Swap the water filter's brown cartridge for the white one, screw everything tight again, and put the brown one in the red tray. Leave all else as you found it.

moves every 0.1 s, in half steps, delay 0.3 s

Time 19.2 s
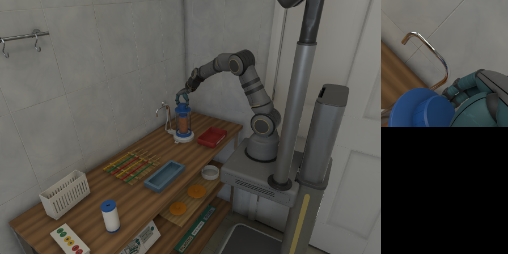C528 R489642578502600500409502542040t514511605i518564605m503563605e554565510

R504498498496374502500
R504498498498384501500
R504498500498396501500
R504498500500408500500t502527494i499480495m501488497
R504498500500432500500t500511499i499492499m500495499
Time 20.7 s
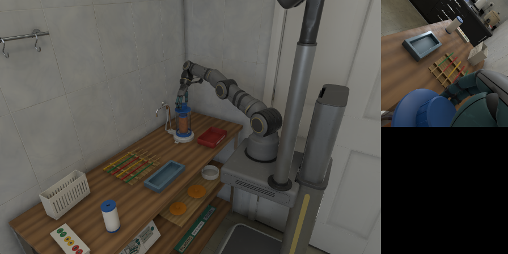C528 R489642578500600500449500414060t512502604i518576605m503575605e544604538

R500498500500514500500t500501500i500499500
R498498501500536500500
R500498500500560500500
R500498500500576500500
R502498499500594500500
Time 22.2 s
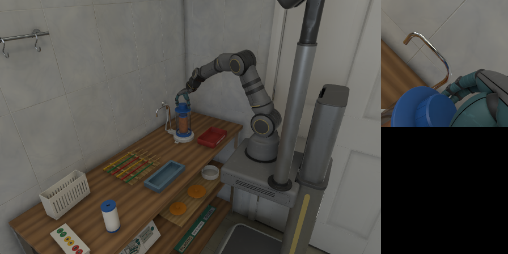C528 R490642578501600498430502572063t513501604i518577605m503577605e551565503

R496490502505630497500t500507500i500495500m500498500
R498492501505630497500t500503500i500497500m500497500
R498498501503630496500t500505500i500497500m500498500
R500500500502630495500t500513500i500492500m500494500
R500502500501630497500t500503500i500498500m500499500
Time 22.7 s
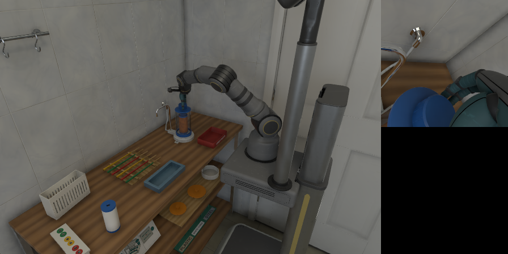C528 R490642578498600498511502599058t513505604i518575605m503576605e532575488

R502504499499600498500t500507500i500495500m500497500
R504504500t502514498i500492499m500496499
R504502500499514498500t502520497i500488499m500494499
R503500501500496500500t502519497
R504500503500490500500t502523495i499486497m500492499
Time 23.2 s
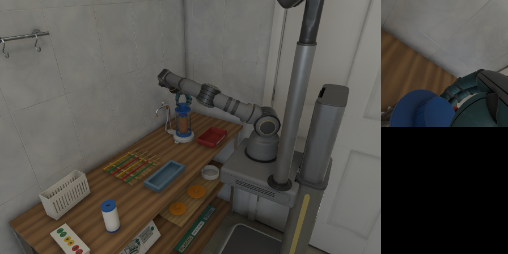C528 R489642578500600500585500552048t512510605i518569605m503572605e520597501

R505500504500490500500i499485497
R505500504500488500500i499484497
R504500503499486498500t501523495i500485498
R504500503500460500500
R502498504500420500500
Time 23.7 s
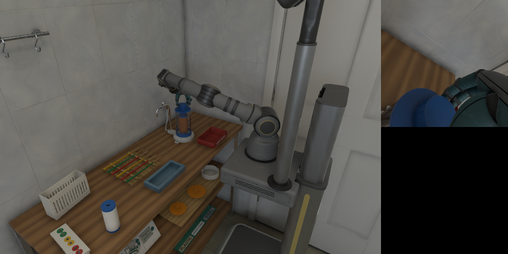C528 R489642578500600500584500553041t513512604i518566605m503565604e520598502

R502498504500386500500
R502500504499370498500e553404430
R502500504499366498500
R502502504500366500500
R501504502500368500500
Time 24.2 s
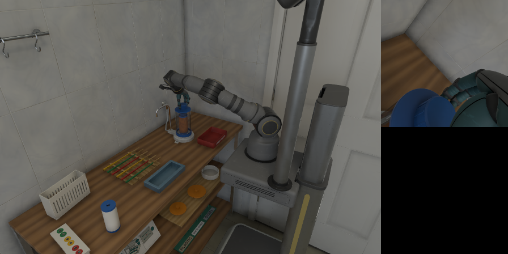C528 R489642578499600500547501588041t512512604i518566605m503565604e522589491

R501504502501374502500
R500502500500376500500
R500500500500378500500
R498498501501376502500
R498498501499372503500
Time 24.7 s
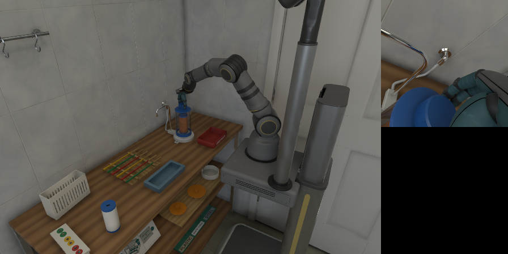C528 R489642578501600499443501582041t513513604i519567605m503565604e547565499

R497498499497368504500e510542588
R497500499497366504500
R497500499496366502500
R499498498498368501500
R499500498498378501500t501516497i499489498m501496499
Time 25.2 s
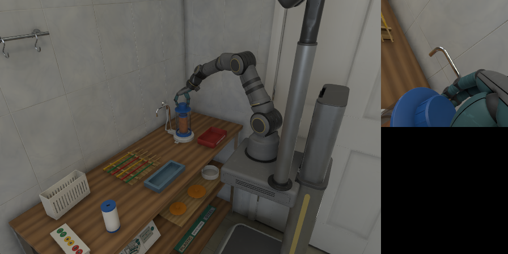C528 R489641578501600501400501509041t512513604i519567605m503566604e556567515

R501500497498410501500t500505500i500497500m500499500
R501500497498448501500t500499500i500501500m500501500
R502500499497484499500i500502500m500502500
R502500499499512498500t500499500i500502500m500503500
R500500500500554500500t500499500i500503500m500503500
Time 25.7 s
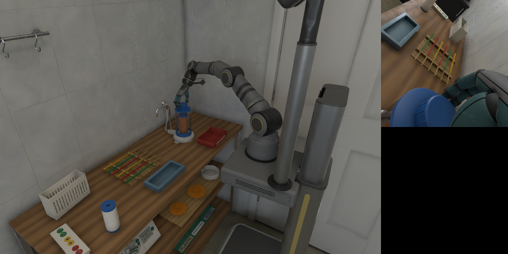C528 R489641578500600501429500429042t512511604i519567605m503566604e549587533

R500498500500590500500t500494500i500506500m500506500
R502498499500614500500t501489500i500509500m500509501
R503498501500622500500t501491500i499506500
R503500501500624500500t501496500
R501500502500622500500m501501500
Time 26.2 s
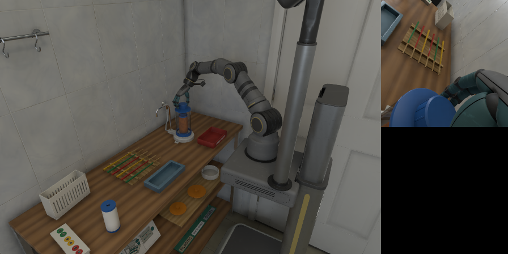C528 R489641578500600500411500455052t512507605i519572606m503571605e551582530

R501500502500622500500t500501500
R501500502502622499500e471474413
R501502502502620499500
R499500503502618499500
R499498503502620499500
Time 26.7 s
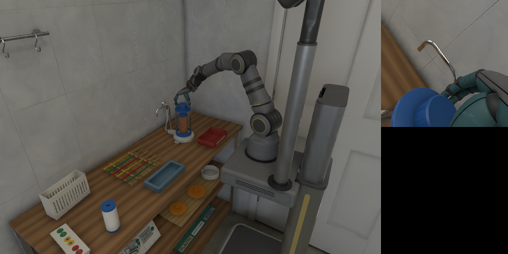C528 R489642578501600499412501547063t513501605i518577606m504577605e556566511

R497494504504622498500t500503500i500498500m500497500
R499492503505624497500t500505500i500496500m500496500
R499494503505624497500t500503500i500499500m500499500
R498496501503624496500t500510500i500494500m500497500
R500500500503622496500t500502500i500499500m500499500
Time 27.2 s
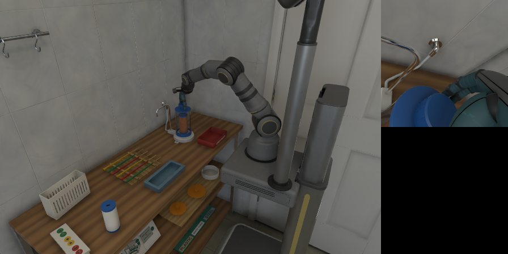C528 R490642578499600498485502599061t513502605i518576606m504576605e540569492

R500502500501622497500t500510500i500494500m500496500
R502502499501616497500t500498500i500498500
R502504499499578498500i500496500m500495500
Ri500496500m500495500
Ri500495500m500495500
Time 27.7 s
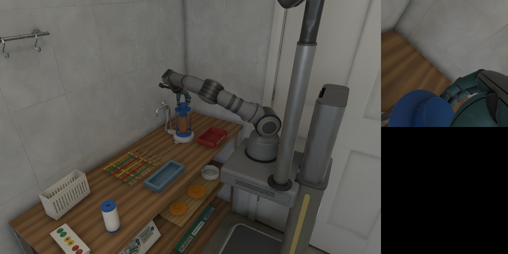C528 R489641578499600500572500569049t512509605i518570606m504572605e522590494

Ri500495500m500495500
R501498502500498500500i500499500m500495500
Rm500495500
R500498500t500503500i500497500m500499500
Rt501511500i500492499m500497499
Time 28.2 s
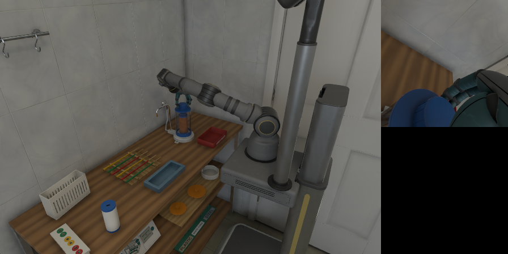C528 R490641578500600500587500549046t512506605i518565606m504565606e521598504

R500500500500498500500t501520498i500487498m500494498
R500500500500488500500t502524496i500484496m500491497
R500500500500474500500i499484496
R501498502500442500500t501525495i499481495m500489497e501462436
R499498503500412500500t500522496i499484496m500491498
R500498500500390500500t500519497i500485497
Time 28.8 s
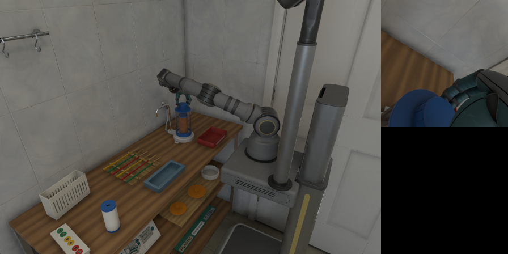C528 R490641578500600500586500552041t513510605i518564606m503563605e521597503

R500498500500382500500t500522496i500484497
R500498500500382500500t500524495i499483496m501490497
R499500498500382500500t500526494i499482495
R499500498500382500500
R501500497500380500500t500525495
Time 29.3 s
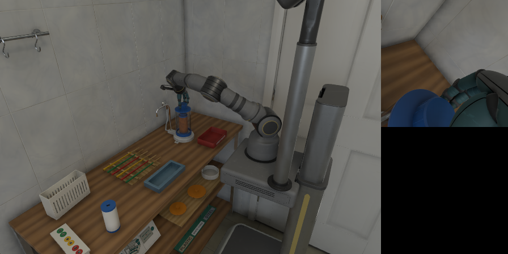C528 R490641578500600499537501593041t513509605i518563605m503563605e525584488

R501500497500380500500
R501496497500382500500
R501494497500382500500
R501494497499380503500
R501494497499380503500
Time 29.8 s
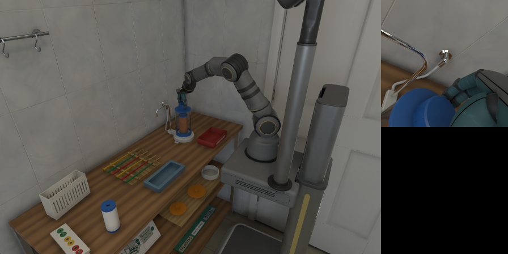C528 R489641578501600499449501586041t513510604i518564605m503563605e546566498

R502492499497380504500e502540579
R502492499499380503500
R501494502498386501500
R503496501498422501500
R503496501498462501500
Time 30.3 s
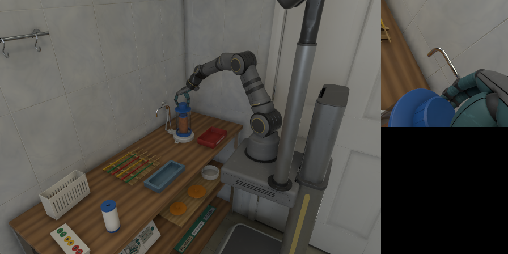C528 R489641578501600501401501513041t512510604i518564605m503563605e556568516

hold
Rt500518497i499486497m501492498
Rt500517497
R501494502
R500470500500510500500i499487498
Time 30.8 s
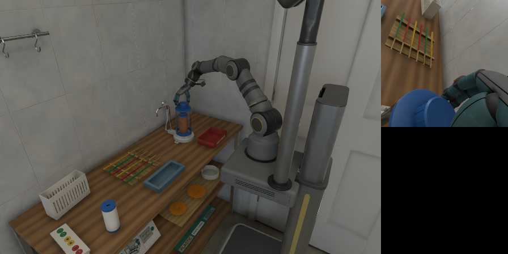C528 R489640578500600501408500460041t512510604i518563605m503563605e553577526

R500440500500522500500
R500408500500534500500t502520497
R500390500500542500500i499487497
R500380500500544500500t503523496i499485496
R500378500500546500500t503525496i499484496m500491498
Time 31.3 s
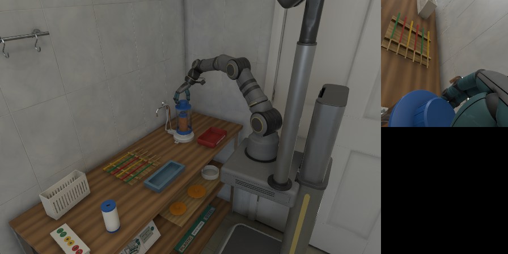C528 R489636578500600500406500465041t511509604i518563605m504563605e554575525

R501384502500544500500t503527495i499483495
R505394509500542500500i499483496
R523418529500540500500
R543446554500540500500
R562484575500542500500
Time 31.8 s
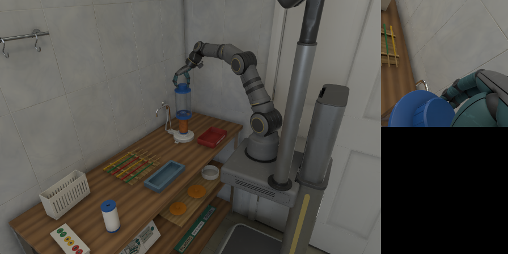C528 R489608578500600500400500502041t512509604i518562605m503562605e558566514

R571512584500544500500
R571536584500546500500
R569552581500546500500
R564566574500546500500
R558578568500546500500
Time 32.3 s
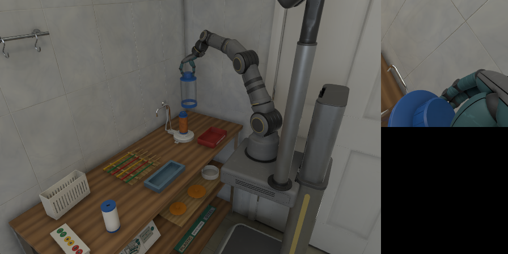C528 R499600590500600500405500530041t512509604i518562606m503562606e559566516

R549588560502546499500
R542596552502546499500
R535604543502546499500
R527606533500544500500t504527495m501491497
R519604522500542500500
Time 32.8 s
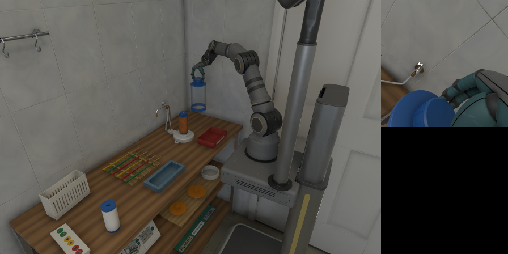C528 R512616606500600499422500562041t512509604i518562606m503562606e560568519

R512594514500538500500
R506574506502528499500e469516501
R501552502502520499500
R500534500502514499500
R500526500500516500500
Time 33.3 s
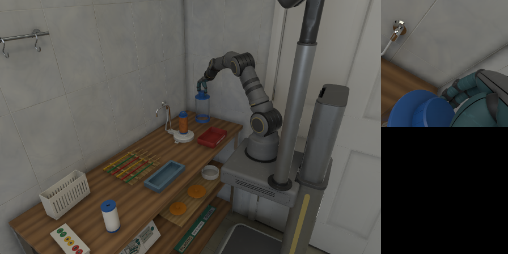C528 R519641614500600499449500586041t513509604i518562606m504562605e555572521

R500516500500532500500
R500508500500550500500
R498502501500564500500
R498502501500564500500t502520497i499487497m500494498
R498500501500546500500t500507500i499496500m500498500
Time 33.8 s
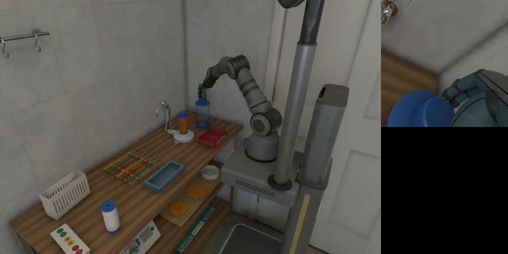C528 R519648614500600500461500592041t513509604i518562606m504562605e551573520

Rt501499500i500501500m500501500
Rt501499500i500501500m500501500
Rt501499500i500502500m500502500
Rt501498500i500502500m500502500
Rt500496500i500507500m500507500
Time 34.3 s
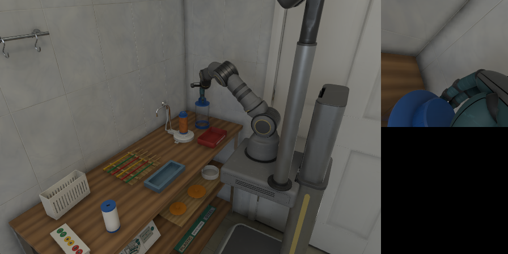C528 R518648614499600500499500600043t512507604i518563606m503563606e539579515

Rt500495500i500509500m500509500
Rt500498500
Rt500502500i499503500
hold
hold
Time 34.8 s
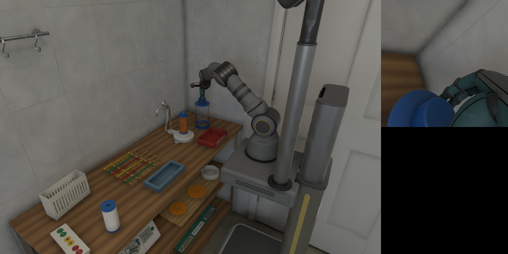C528 R519648614500600500499500600056t513502604i518572606m503571606e538579515

R501476502500510500500
R499454498500518500500
R489446488500524500500
R478454473500526500500
R460468451500532500500
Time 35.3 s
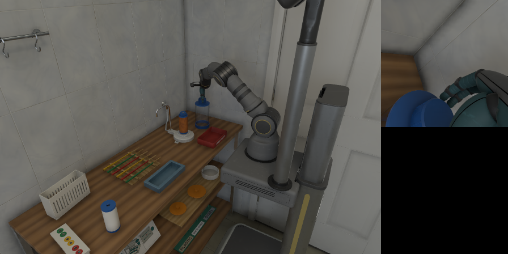C528 R519645614500600500504500600056t513505604i518573606m503573605e538579514

R444480431499538498500
R431492417501542497500
R428500414501542497500
R428508414500544500500
R429516413500544500500
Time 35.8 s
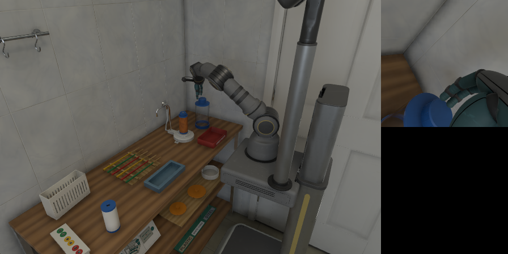C528 R511638604500600500526500596056t513505604i517573606m503573605e532580506

R433528416500544500500e462550464
R437538423500542500500t500503500m500497500
R452548442498538501500t500506500i500497500m500495500
R471552464498530501500m500495500
R486550483498522501500t500504500m500496500
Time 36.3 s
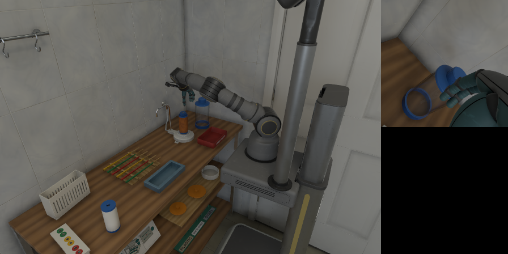C528 R495642585500600501557499582056t513505604i517573606m503573605e523588494

R495540496500518500500i500497500
R500526500500518500500i500497500
R503512501500518500500t500502500i500500499
R503502501500514500500t500511499i500495499m500497499
Rt500501500i500499500m500500499
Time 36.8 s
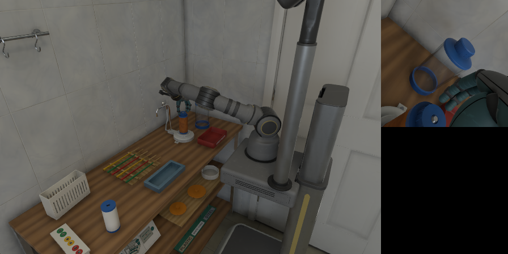C528 R490652578500600501573500568045t513511604i517569606m503567606e518597494

Rm500501500
Rt500498500i500498500m500498500
Ri500495500m500496500
Rm500495500
Ri500495500m500495500
Ri500495500m500496500
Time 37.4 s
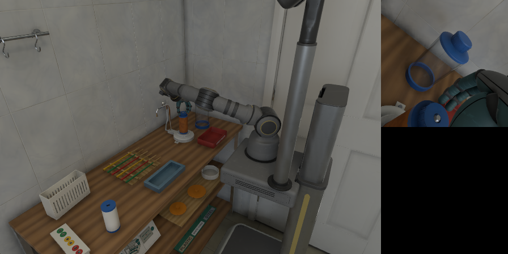C528 R490653578500600501578499563041t513513604i517567605m503566605e518600497

Ri500495500m500495500
Ri500495500m500496500
Ri501500500m500496500
Rm500496500
Rm500495500
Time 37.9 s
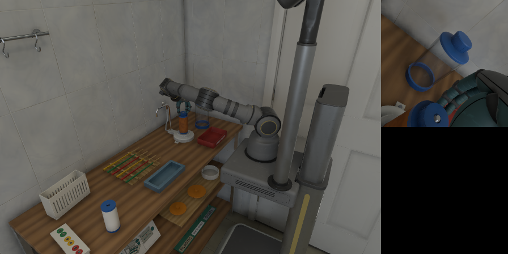C528 R490653578500600501578499563033t513513604i517559606m504558605e518600497

Rt500506500i500495499m500499500
Rt500512499i499490498m500498499
Rt500513498m500497498
Rt501514498i499490498m500495498
Rt501516497i499488497
R500500500t501517496i500487496m500494498
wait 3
R498500501498486501500
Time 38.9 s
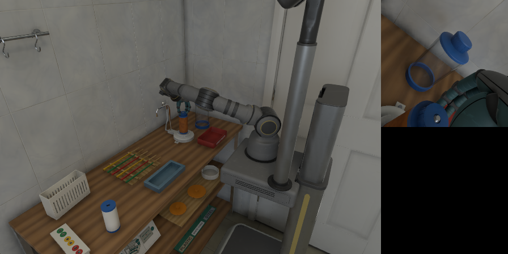C528 R490653578500600501578499563028t513516604i518557605m503555605e518600496

R498500501498472501500t502519496i499486496
R498500501500458500500t502522494i499484495m501493497
R498500501500452500500t502524493i499482494m501492497
R498500501500448500500
R498500501500446500500
R498500501500440500500
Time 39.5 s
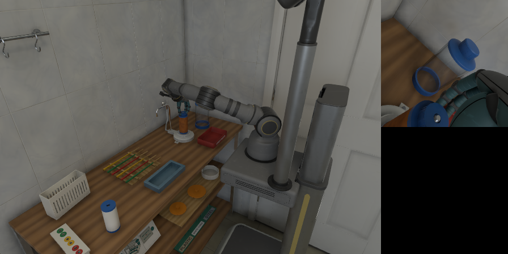C528 R490653578500600500566500575028t513516604i519557605m503555605e519597493

R498500501500434500500
R498500501500424500500
R500500500500414500500
R500502500498400501500
R500502500498394501500
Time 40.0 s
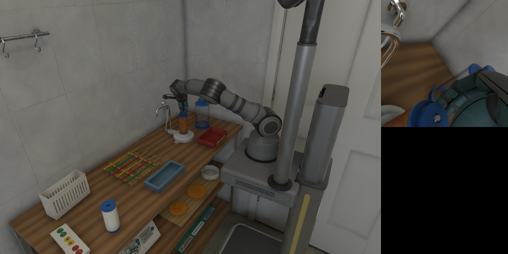C528 R490653578500600500520500598027t512516604i519557605m504555605e525584487

R499498498500422500500
R499498498503460501500
hold
hold
hold
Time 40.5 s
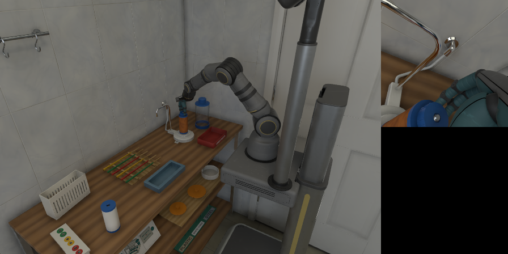C528 R489653579500600500460500592027t513517604i519558605m504555605e539570496

R499500498497494499500t503518496i498486496m500494498
R498500496497490499500t501506499i499495499m500498499
R498500496498496501500t500499500i500501500m500501500
R498502496500512500500t500499500i501501500m500501500
R499502498499544498500t500498500i501501500m500501500
